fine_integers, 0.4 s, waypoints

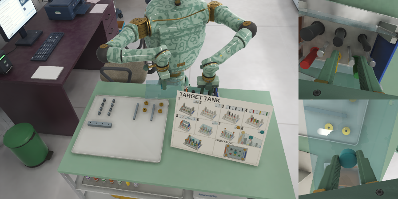R 413 -209 162, 1 0 -100, -100 4 -1, 29. L 492 16 86, -1 0 -100, 32 95 0, 34. Base. Camera 1312 -477 1056, -67 13 -73, 28 96 -8
41278,-20894,16153,-21792,22591,-75,2874,49162,1582,8586,-5039,-30942,-2,3403,0,0,0

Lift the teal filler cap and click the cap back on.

41257,-20864,16246,-21794,22591,-81,0,49234,1645,8364,-4915,-31053,-176,3,10,6,3
